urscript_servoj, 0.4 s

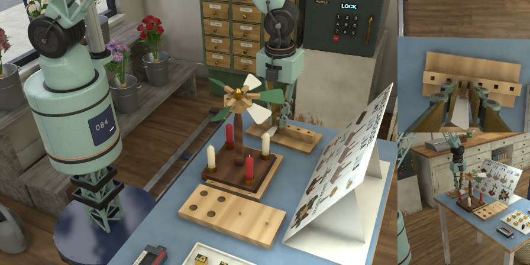R joints -14 42 110 3 28 107, 737 189 911, 0 3 -100, 100 -9 0, 23. Torso joints 157. Camera 1117 -873 1666, -44 68 -58, 86 50 -7
servoj([-0.2498, 0.7267, 1.9159, 0.0540, 0.4925, 1.8637])
rq_move(222)
set_torso([0.157])

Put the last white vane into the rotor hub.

servoj([-0.2498, 0.7262, 1.9155, 0.0538, 0.4935, 1.8638])
rq_move(255)
